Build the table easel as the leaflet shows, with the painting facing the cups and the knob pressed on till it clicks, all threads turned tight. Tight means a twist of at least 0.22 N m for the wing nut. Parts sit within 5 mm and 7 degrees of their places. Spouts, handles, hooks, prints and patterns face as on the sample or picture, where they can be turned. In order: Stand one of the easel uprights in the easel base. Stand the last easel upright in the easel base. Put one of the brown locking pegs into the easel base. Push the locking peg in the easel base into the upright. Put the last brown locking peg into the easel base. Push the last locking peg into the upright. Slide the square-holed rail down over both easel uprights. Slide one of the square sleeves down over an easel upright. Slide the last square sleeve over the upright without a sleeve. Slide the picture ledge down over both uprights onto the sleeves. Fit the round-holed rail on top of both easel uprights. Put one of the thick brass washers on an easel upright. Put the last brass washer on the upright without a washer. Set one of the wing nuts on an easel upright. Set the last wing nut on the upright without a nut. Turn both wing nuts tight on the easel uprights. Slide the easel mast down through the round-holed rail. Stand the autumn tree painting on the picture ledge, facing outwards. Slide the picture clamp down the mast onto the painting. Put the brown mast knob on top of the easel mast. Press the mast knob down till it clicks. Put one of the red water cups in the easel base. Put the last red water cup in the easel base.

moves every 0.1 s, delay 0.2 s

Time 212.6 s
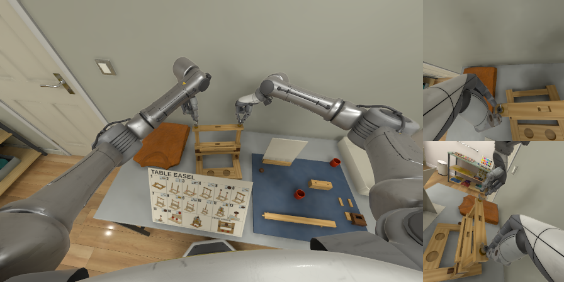C552 R537636392497599485411504546000t517544634i519559636m507548569r489546561e612576318 L480629388524586455545449427009t516467634i517432635m507453580r489457571e430591318

Le482473510
Le482468511
Le484467510
Le487466509
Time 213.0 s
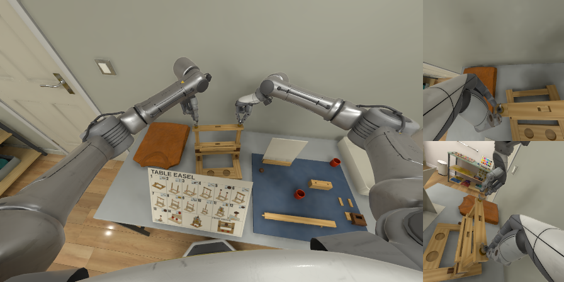C552 R537636392497599485411504546000t517544634i519559636m507548569r489546561e612576318 L480630388524586455545449427009t516467634i517432635m507453580r489457571e423582321

Le493471508
hold
hold
Rt503510497m500501499r500501500
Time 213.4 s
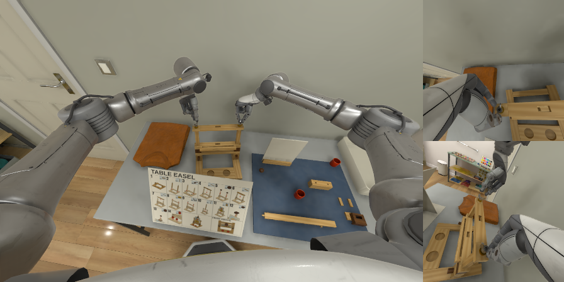C552 R537636392497599485411504546000t517544634i519559636m507548569r489546561e612576318 L480629388524586455545449427009t516467634i517432635m507453580r489457571e418571324

Rt501505498i500494498m500500499 L499501499
R498498499t500499500i500501500m500499500r500499500 L498503499
Rm500499501r500499500 L499507497
L500509496
R499499498499500499500t500499500i500501500 L500510496
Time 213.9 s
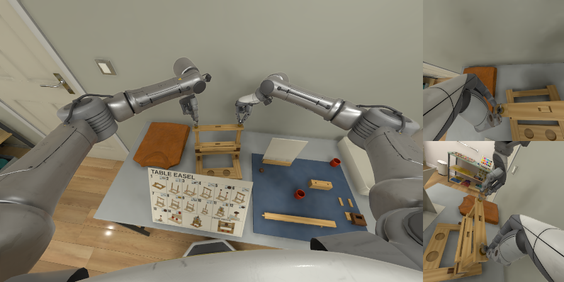C552 R537636392497599485411504546000t517543635i518560636m507548568r489546561e612576318 L479630388524586455545449427009t516467634i517432635m507453580r489457571e418572324

R498498498498500497500i500502500 L500510496
R497498497497499494500t499494500i499505500m500500501r500500501 L500508496
R495498497495498491500t499491500i499508500m500498504r500499505 L499505497501504500500
R494499496493498489500i499507500m500499508r500498507 L500502499502524496500
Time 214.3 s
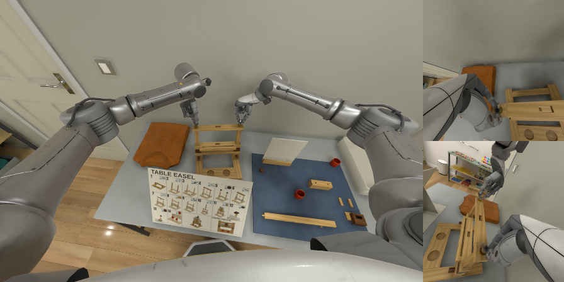C552 R537636392498599483411506546000t517542635i518561636m507548569r489545560e611576319 L480634387524586455545449427009t516467634i517432635m507453580r489457571e418574323

R493499496492498487500i498504500r500498507 L502500500503546492500e494495499
R494499496493497488500i499501500m500500503r500499505 L503498499504557490500
R496499496494498490500m500500502r500500504 L503497498505558489500
R498499496496499493500m500500502 L503498497505559488500
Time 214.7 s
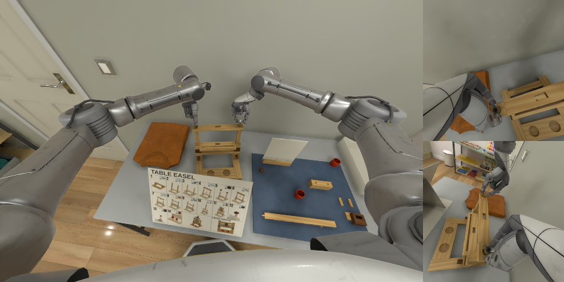C552 R535636390516595473413527541009t516533635i517569636m507547576r489543568e602572326 L480636387508586450505449414009t516468634i517431635m507453580r489457571e416574323

R498498498497503495500 L502498497505559489500
R500499500497523493500m500500502e495494504 L502497496504559489500
R501499501497545491500m500501502 L502497496504559489500
R503499501498556490500 L501498495504560489500
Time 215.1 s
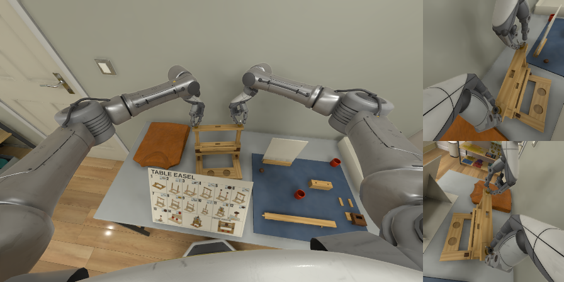C552 R535636389524591466417538542009t516533635i517569636m507546578r489543571e599569329 L481636387482590460431459440010t516468634i516431635m507453580r489457571e418573323

R503500500498558490500 L500498494504559489500i500501500
R503500499497559489500 L499498494504559490500
R502499499497559489500 L498498495504559490500
R502499498497559489500 L497498495504560490500e536488506
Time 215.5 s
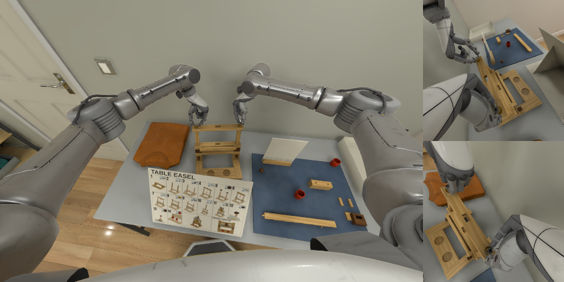C552 R535636390506587451468548582009t516533635i517569636m507547580r489543571e601569328 L480636386473595484404473504010t516468634i516431636m507453580r489457571e424572325

R502499497497558490500 L497498495503555491500
R502498496497558489500i499500499e482503508 L497497496502535494500
R501499496497554489500t500501499e481501508 L499498496500514498500
R499498497498535493500
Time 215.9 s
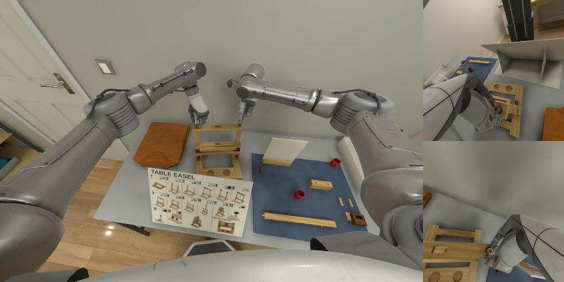C552 R536636389473586457555550567010t515532635i517569636m507547580r489543571e597571329 L480636386487599511441483579010t516468634i516431636m507453580r489457571e436569327

R498498498499513497500
R499498498t500502500 Li500502499
Rt501506499i501496499m500500499r500500499 Lt500499500
Rt501510498i501491498m500500496r500500497
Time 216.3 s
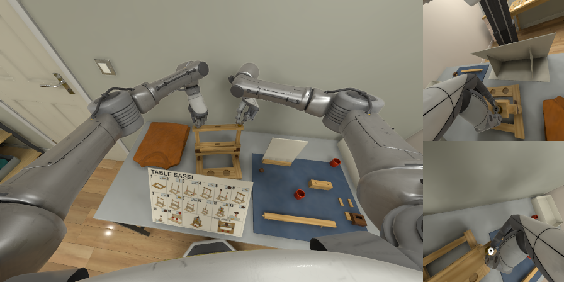C552 R536636389465588468581545537010t515532634i516569635m507547580r489543571e595571330 L481636386488599511445484582010t516468634i516431636m507453580r489457571e437569327

Rt501512497i502490497
Rt501510497i501492498m500500497r500500497
Rt500506498i500495499m500500497r500500497 L498498496
Rt500502500i500499500m500500497r500500497
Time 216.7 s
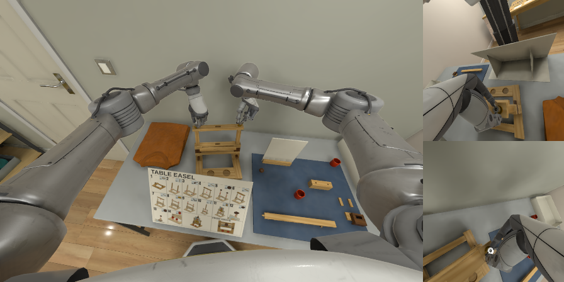C552 R536636389465588468581545537003t516537633i517564634m507548577r489543568e595571330 L481636386488599511445484582009t516468634i516432635m507453580r489457571e437569327

R498499499t499498501i500501501m500500497r500500497
Ri500502501m500500497r500501498 L499499498
Rt499497501m500500499
R497497500501487502500t499494501i499503500m500500501r500501501 L500496499500487502500
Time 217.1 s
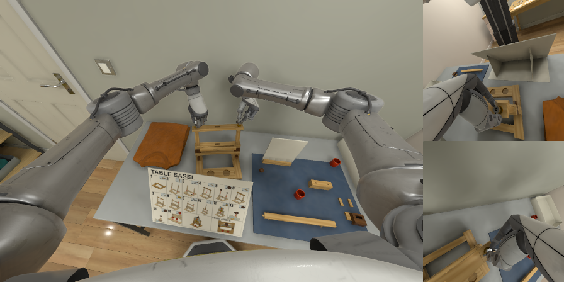C552 R536636389465588468581546537000t517541633i518563634m507548573r489543565e594571330 L480636386488599511445484582009t516468634i516432635m507453580r489457571e437569327

R495491503502464507500m500499503r500500503 L500490500498464506500i499500500
R494486504503447510500m500499503 L500486502496446509500
R495484503503441511500t499496501i499503501m500500506r500499506 L500484503496440510500i500499501e477496499
R496486501503440511500 L499487503496440510500e475496498
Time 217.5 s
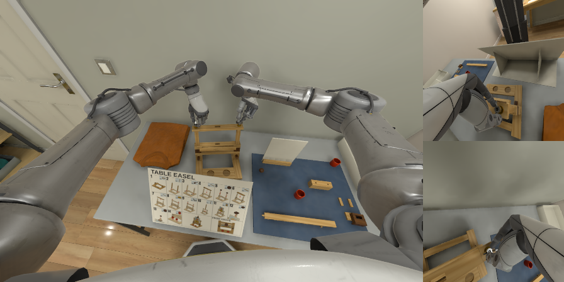C552 R535634390472587458561549562004t516536633i517566635m507547574r489544566e597569329 L480634386479598504422481559008t516467634i517432635m507453580r489457571e431569326

R496490500504440511500m500500502 L498492503496440510500e477500496
R497495499504440511500m499500501 L498497502496440510500t500501500e480501496
R496497498503440511500 L498498502497440510500
R496498497503440511500 L496499502497440510500
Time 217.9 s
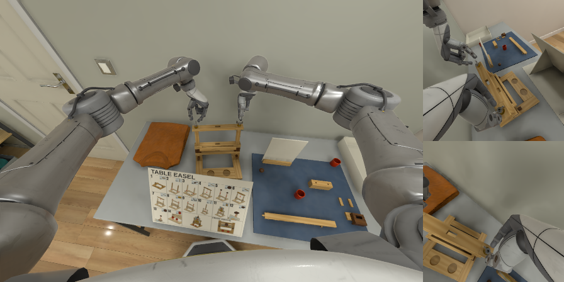C552 R535629391501587450484550585009t516533634i516568636m507547579r489543571e600566329 L480629387473593474407468481009t516467634i517431636m507453580r489457571e420568325

R496498496503440512500m500500501 L495500501497440510500
R498498495503440511500 L496500500496440510500
R499498495503441511500 L496500499496440510500
R499498495503441511500 L496500498496440510500e507499502
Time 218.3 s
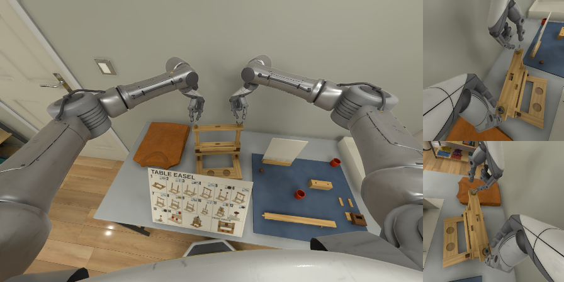C552 R534629391525591466417538540009t516533634i516568636m507547580r489543571e597567330 L480629388492588453460454421010t516468634i517431636m507453580r489457571e415568324

R500500494503440511500 L495501497496440510500e511500503
R501504494503440510500 L496504496496440511500e517503503
R502510493503440510500 L497511493495440511500e523509503
R502513493502453508500 L498514493496453509500e521510502
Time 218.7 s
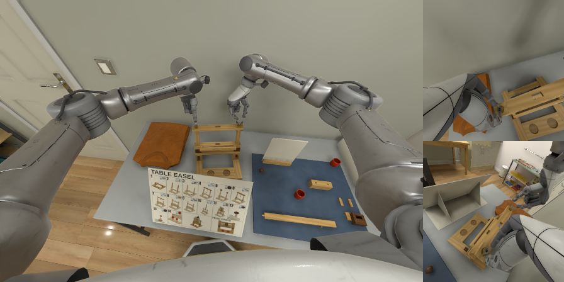C552 R534630390527596496410523462009t516533634i516568636m507547580r489543571e589568333 L479630387523586454540449424010t516468634i517431636m507453580r489457571e417569324

R501514494501476503500 L499514494498477505500
R500510497499506497500 L500510496500507500500
R498504499498535493500e502502499 L501505499502536494500
R498500501497554490500e511499496 L502501501504553491500
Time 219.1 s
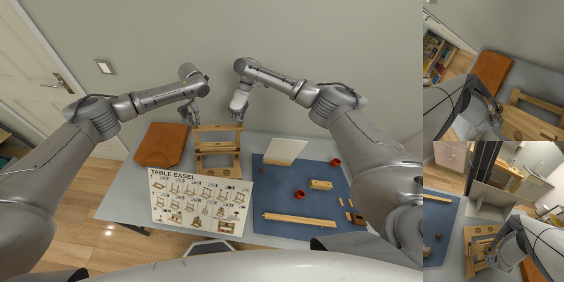C552 R535635389516598510440518422009t516533634i516568636m507547580r489543571e586571333 L479635386535587466577452457010t516468634i517431636m507453580r489457571e421572324

R498499502497560489500 L502499500505559489500
R499500502497561489500 L503499499505561489500t500499500i500500499
R500500503498560490500 L503498499505561489500
R501500503498560490500 L503499499504560489500
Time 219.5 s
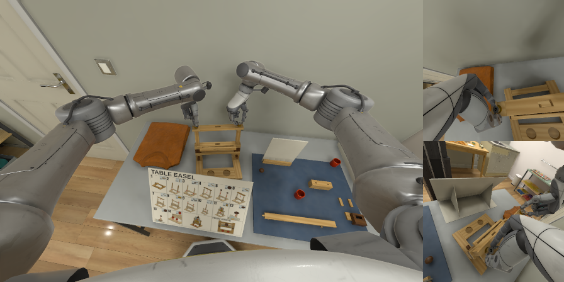C552 R535636389529595490407526473009t516532634i516569636m507547580r489543571e591571332 L480636386518586452530449419010t515468634i517431636m507453580r489457571e416572323

R502500502498560489500 L503499498504560489500i500501500e506497502
R502500502498560489500 L503498497505560488500
R503500501498560490500e506497498 L502498496505560488500
R503500500498560490500 L502498495504560489500i500502500
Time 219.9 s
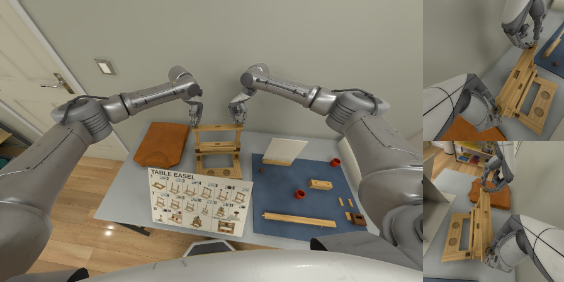C552 R535636390520589459431543558010t515532635i516568636m507547580r489543571e599571328 L480636386485589457441457432010t516468634i516431635m507453580r489457571e416571323

R503499500497560489500 L501498495504560489500
R503500498497560489500t500502499 L500498494504560489500
R502499498497560489500 L499498494504560490500i500502499
R502499497497560489500e484503507 L498498494504560490500
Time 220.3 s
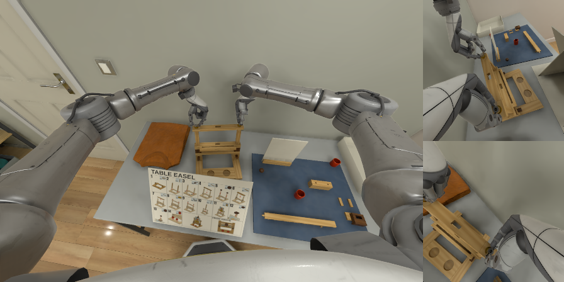C552 R535636390492586450506551586010t515531635i516568636m507547580r489543571e600571328 L480636386473595483404473502010t516468634i516431636m507453580r489457571e424571325

R502499496497560489500i500501499 L497498494504561490500
R501498496497547491500t501503500 L497498495503547492500
R499498497498524495500 L498498497501524496500
Lt501498499
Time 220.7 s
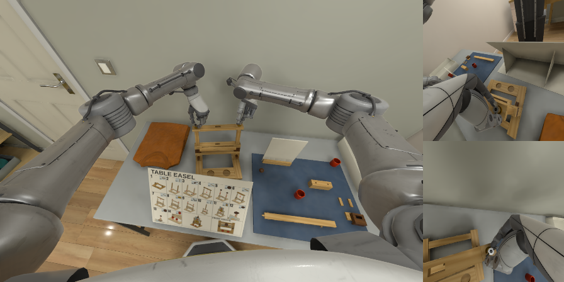C552 R535636390468587463569548554011t515531634i516568635m507547580r489543571e596572329 L480636386483598507429482568010t515468635i516431635m507453580r489457571e432570326

Rt501503499
Ri500500501
R499496500500487502500 L499496498500487503500i500502500e500496502
R498490502501464506500i500499501 L500490500498464507500t500496499i500504499m500500499e489495501
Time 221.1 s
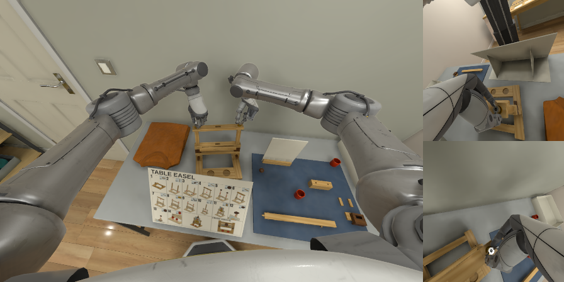C552 R535636389465588468581546537010t516533634i517569635m507547581r489543571e594573330 L480636386488599511444484582009t516467634i516431635m507453580r489457571e436569327

R497485503503447509500 L500485503497447510500t501491498i502509498m500500497r500499497e482494500
R496484502503441511500t500500501i500499500 L500484503496441510500t500502501i500499501m500499500r500499500
R496487501503440511500t500498501 L499487503496439509500i499496501m500500501r500500501
R495491500503440511500 L498492503496439509500
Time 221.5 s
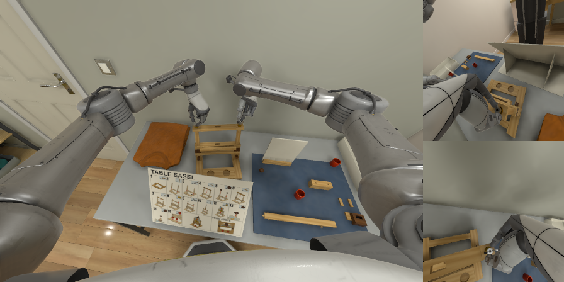C552 R535633390475586456553550568008t516534634i517569636m507547580r489543571e597570329 L480633386476597501416479551003t516463633i517436634m507453579r489457571e430568327

R495495499503440512500e500497501 L497497503496440510500
R495497498503440512500e496498502 L497499502496440510500e483497497
R496498497503440512500e491501504 L497500501497440510500
R496498495503440511500e486503506 L496500501497440510500
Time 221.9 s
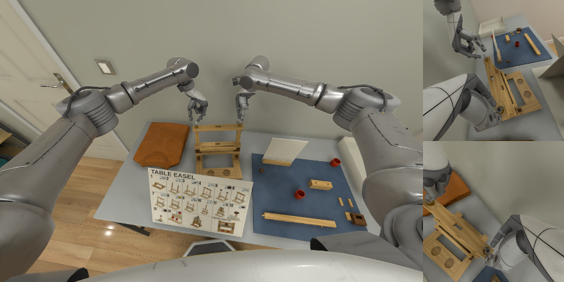C552 R535629391505587450473549583009t516533634i517568636m507547580r489543571e600567328 L480629387474592471411466471009t516467634i516432635m507453580r489457571e419567325

R497498495503441511500e483503507 L496500500497440510500
R498498495503440511500e479504508 L496499499496440510500
R499499495503440511500e476504509 L496500498496440510500
R500500494503440511500e475501510 L496500498496440510500
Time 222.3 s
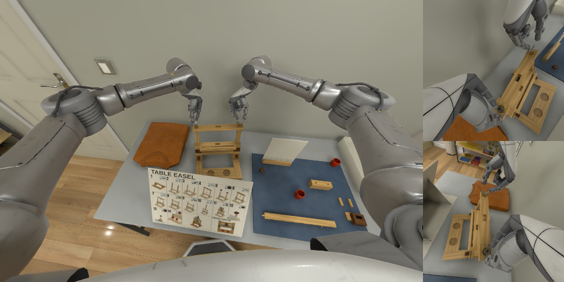C552 R535629390527591469413537532009t516533634i517568636m507547580r489543571e597567330 L480629387496587452470453417009t516468634i516432635m507453580r489457571e414565324

R501504493503440511500 L496504496496440511500
R502510493502440510500 L497510494496441511500
R502514493502453507500 L498515493497453509500
R500514494501476503500 L499515494498476505500
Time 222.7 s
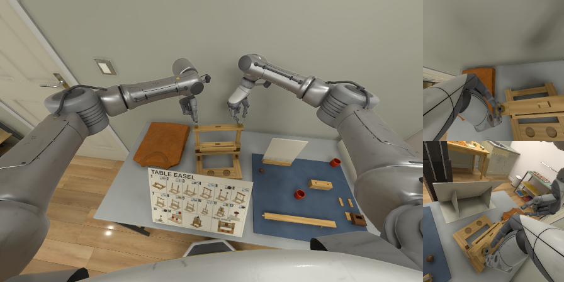C552 R535631390523597503420520444009t516533634i517568636m507547580r489543571e588569333 L479631387529586459558450435009t516468634i516432635m507453580r489457571e418567325

R499510496499506498500 L500510496500507499500
R498504499498536493500e502502500 L502504499502536494500
R498500501497554490500e511500496 L502500500504554491500
R498499502497559489500 L502499500504559490500
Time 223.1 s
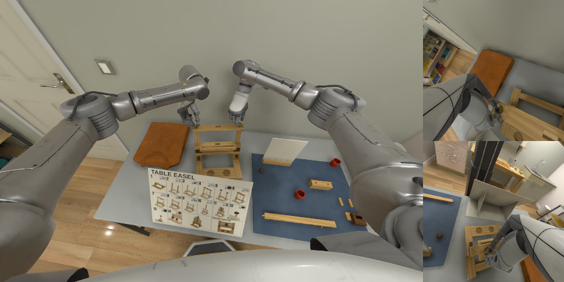C552 R535636388520598507431519430009t516533634i517569636m507547580r489543571e587571333 L479636386533587463570451448009t516468634i516432635m507453580r489457571e419570324

R499500503498561489500 L503499499504560489500t500499500
R500500503498561489500 L503499499504560489500e495499498
R501500502498560490500 L503498499505560488500
R501500502498560490500i499500499 L503498498505561488500
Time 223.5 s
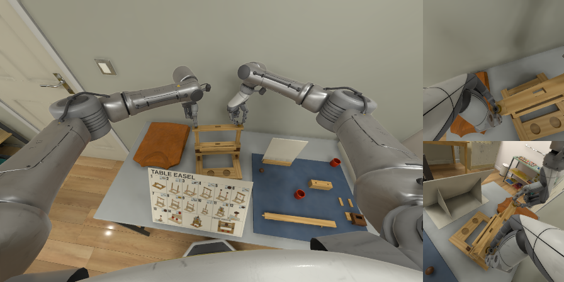C552 R535636389530593479405532503010t515532635i517569636m507547580r489543571e595572330 L480636386506586450500450414010t515468635i516431635m507453580r489457571e414569323

R502499502498560490500 L502499497505561489500
R503499501498561489500t500502499e505499498 L502498496504560489500
R503500500498560489500 L501498495504560489500
R503499500498560489500 L501498494504560489500
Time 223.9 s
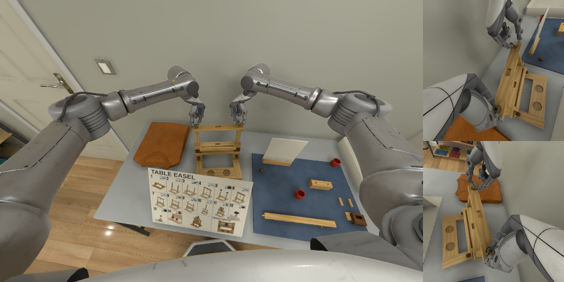C552 R535636389514588455447545571010t515531635i517568635m507547581r489543571e600571327 L480636386479590463426461446009t516467635i516431636m507453580r489457571e417570324

R503500499497560489500e491502504 L500498494504560489500t500500499
R502499498497560489500 L499498494504560489500
R502499497497560489500i499501501 L498498495504560490500
R502499496497560489500t500503500 L497498495504560490500t500499500i500501500e536492505
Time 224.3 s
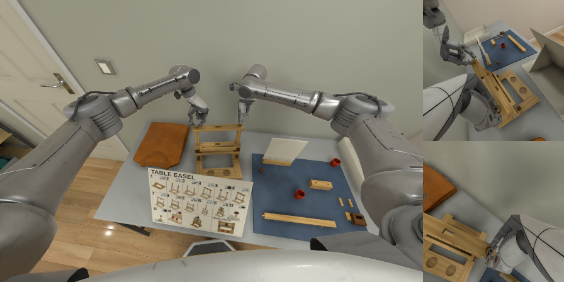C552 R536637389485586451526551582010t515532634i516568635m507547581r489543571e599572328 L480636385473596491406476523010t516468634i516431636m507453580r489457571e426570326

R501498496497546491500 L497499495503547493500
R499498497498523495500 L498498497502524497500
R498499498499507498500 Li500501500
L498499498
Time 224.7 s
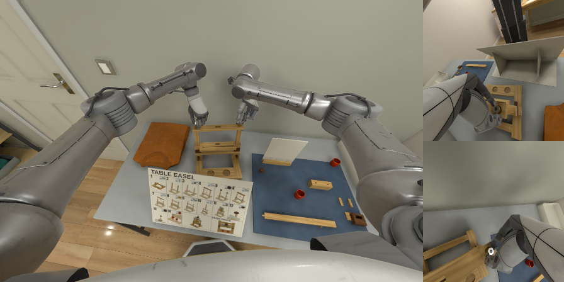C552 R536637389466588467578547542011t515532635i516570636m507547580r489543571e595574329 L480636385486599510440483578010t515468634i516431636m507453580r489457571e433568327

Rt501503499i500499499 L498499497500500500500i500502499
hold
Ri500498499
hold
